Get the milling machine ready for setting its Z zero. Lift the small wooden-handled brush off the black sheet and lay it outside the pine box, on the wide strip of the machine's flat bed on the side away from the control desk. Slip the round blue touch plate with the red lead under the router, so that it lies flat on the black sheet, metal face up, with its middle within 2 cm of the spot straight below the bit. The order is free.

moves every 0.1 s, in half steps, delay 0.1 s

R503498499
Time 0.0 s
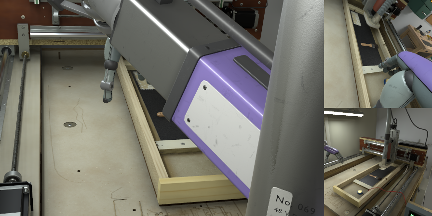C524 R493576432500600500551500586093t515490622i521603619m504605623r487605619l472601598e499535389

Rm500499500
Ri498500500m500485501r500493502l500498501
Ri496500500m500461494r500464501l501481507
Ri495500500m501442477r501442485l504457503
Rm502449466r503439464l509440482
Rm502470470r504461462l509452467
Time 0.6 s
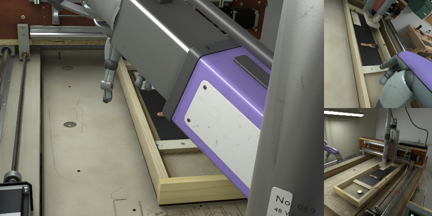C524 R493576432500600500551500586075t515490622i517603619m505556611r487558615l474571605e499535389

Rr503484472l507474470
Rm501497493r501497489l503492483
Rr500499495l502498495
R506502509500496500500t500504500i499497501r500499497l501499498
R514508526500492500500t500508500i499494502
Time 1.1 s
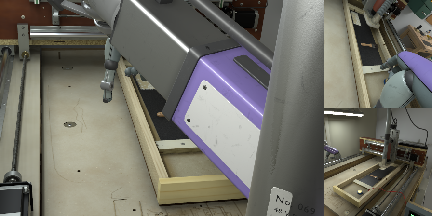C524 R493576432500600500551500586065t515490622i516603619m506537587r491532580l482532572e499535389

R525518550500484500500t500510500i499491503
R535524571500476500500t500510499i500490502
R543530585502472501500t500510496i500490497
R547532593502470501500t500511489i500490491r500500499
R548534595502468501500t500510487i500490486
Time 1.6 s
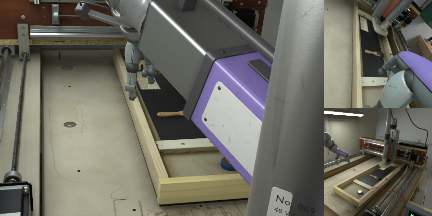C524 R500583448500600500534500594042t515506620i515589620m507537587r491531579l482532571e507539400

R549534598502466501500t501509489i501491487
R548534595502468501500i501496493
R550534596502468501500t500501499i500499500
R549534598502466501500t500506499i501495499m500499498r500499497l501500498
R549536598502466501500t500502499i500499498m499500500r500500499l500501500
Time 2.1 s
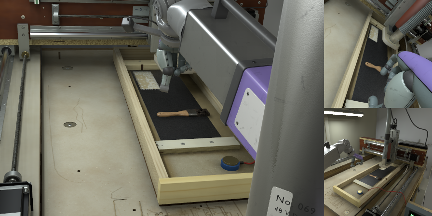C524 R512592473500600499506501600027t516516607i516579607m507537587r491532579l482532571e523547421

R546540594502470501500t500504499i500497499m500499500r500500498l500501500
R546546591503474499500t501508498i501492497m500499496r500499496l501500497
R543554588503478499500t500499500i500501500m500500501r500499500l500500501
R541564584502482501500t500497500r500500501
R538568574502486501500m500501503l500501502
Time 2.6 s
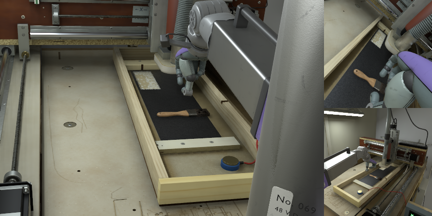C524 R523605498501600499481501598018t516522606i517574605m506535585r491531577l482532569e537556445

R533568564502492501500l501500501
R525558547502496501500
R517544532
R509524515
R502508504
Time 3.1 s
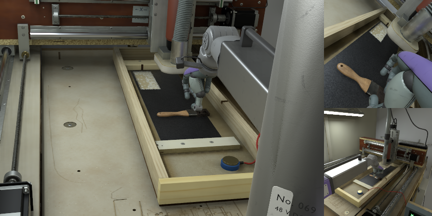C524 R529619511500600499476501597024t516518606i516578606m506536587r491531578l482532570e545570460

hold
R501496498
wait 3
R500496496
R500494496
hold
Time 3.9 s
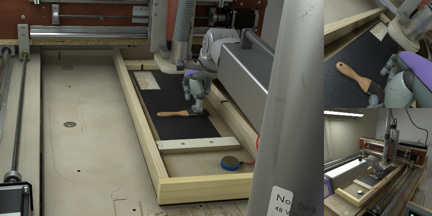C524 R529620511500600500476500597024t516518606i516578606m506536587r491531578l482532570e545571461

hold
R501500498
R501510498
R501522498500498500500
R501526498
R501524498
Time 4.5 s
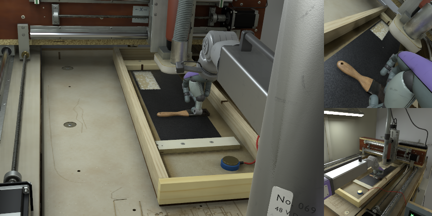C524 R529622511500600500475500597024t516518606i516578606m506536587r491531578l482532570e545573461

R502520497
R502514497502498501500
R501506498
hold
hold
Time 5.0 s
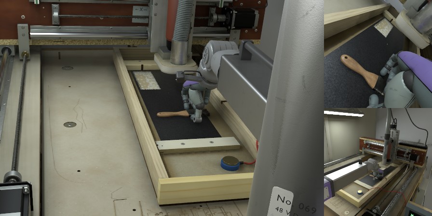C524 R529627511499600500474500597024t516518606i516578606m506536587r491531578l482532570e546577460

Rt501503499i501496500
Rt501506498i501493500
Rt501509498i501490500
Rt501509499i501491500
Rt500502499i500498499m500500499r500500499
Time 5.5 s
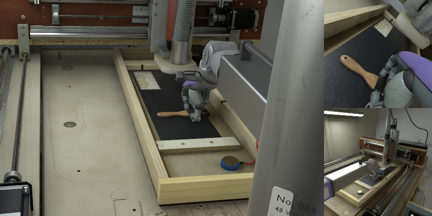C524 R529627511499600500474499597016t517524604i517572605m506536587r491531578l482532570e546577460

Rt500503498i500497498m500498496r500499496l501500497
Rt500503498i501495498l502499496
Rt501504499m500498496r500499496
Rt501505499i501495499m500498496r500499496l502499496
Rm500498496r500499496l501499496
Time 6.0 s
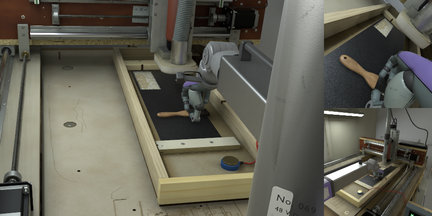C524 R529627511499600500474499597011t517526604i518569604m506534582r492530575l483531566e546577460

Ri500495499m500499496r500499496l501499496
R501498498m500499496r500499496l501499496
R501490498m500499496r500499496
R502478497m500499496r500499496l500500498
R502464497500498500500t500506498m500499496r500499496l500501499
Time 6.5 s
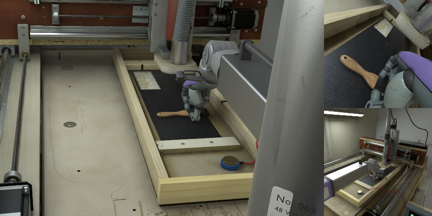C524 R529627511499600500474500597009t518526604i517569605m506532577r492529570l484529560e546577460

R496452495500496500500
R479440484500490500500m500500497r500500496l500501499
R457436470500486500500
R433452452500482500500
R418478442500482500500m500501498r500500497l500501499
